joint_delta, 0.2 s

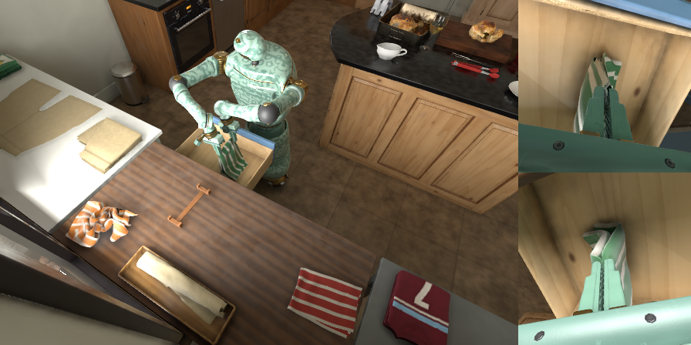R joints 114 16 -97 88 -104 82 48, 566 22 804, 1 27 -96, 0 -96 -27, 2. L joints 126 5 -110 109 -108 100 -113, 431 27 789, 0 27 -96, 1 96 27, 4. Torso joints 138. Base. Camera 1254 668 1920, -50 -29 -81, -52 85 2

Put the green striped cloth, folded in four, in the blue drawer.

R482533496524492478499498 L482460489461498499502496 B500500500
